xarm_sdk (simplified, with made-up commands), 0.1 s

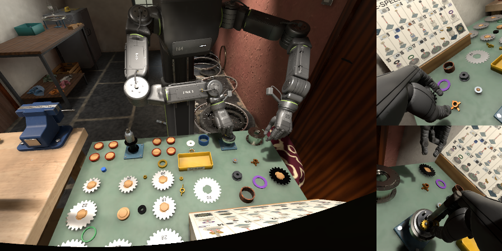R 460 29 876, 0 13 -99, 100 1 0, 1, tips 12 31 104, 13 52 105, 5 38 53, -9 36 48, -18 35 43. L 578 132 929, -17 -30 -94, -88 48 0, 11, tips 12 -22 105, 12 -56 106, 6 -36 63, -8 -34 55, -18 -33 50. Base. Camera 910 -321 1404, -70 27 -66, 36 93 0
right.set_servo_cartesian([460.5, 29.5, 875.6, 179.9, -7.3, 90.6])
right.set_gripper_position(13)
right.move_thumb(11.8, 31.2, 104.4)
right.move_index(13.1, 52.1, 105.2)
right.move_middle(5.4, 38.1, 53.4)
right.move_ring(-8.9, 35.9, 47.7)
right.move_little(-18.4, 35.0, 43.1)
left.set_servo_cartesian([578.0, 132.1, 928.8, -179.9, -20.2, -118.9])
left.set_gripper_position(118)
left.move_thumb(12.4, -22.2, 104.7)
left.move_index(12.4, -55.7, 105.6)
left.move_middle(5.5, -36.3, 62.6)
left.move_ring(-8.2, -33.5, 55.0)
left.move_little(-18.0, -32.8, 49.8)
base.move(0.0, 0.0, 0.0)

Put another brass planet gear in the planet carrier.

right.set_servo_cartesian([460.6, 29.4, 875.5, 179.9, -7.2, 90.6])
right.set_gripper_position(28)
right.move_thumb(12.4, 29.7, 104.4)
right.move_index(12.9, 52.7, 105.1)
right.move_middle(5.3, 38.1, 53.3)
right.move_ring(-8.6, 35.7, 47.5)
right.move_little(-18.1, 35.0, 43.1)
left.set_servo_cartesian([578.0, 132.3, 928.8, -180.0, -20.1, -118.9])
left.set_gripper_position(121)
left.move_thumb(12.2, -22.1, 104.7)
left.move_index(12.2, -55.7, 105.6)
left.move_middle(5.5, -36.3, 62.8)
left.move_little(-17.7, -32.8, 49.5)
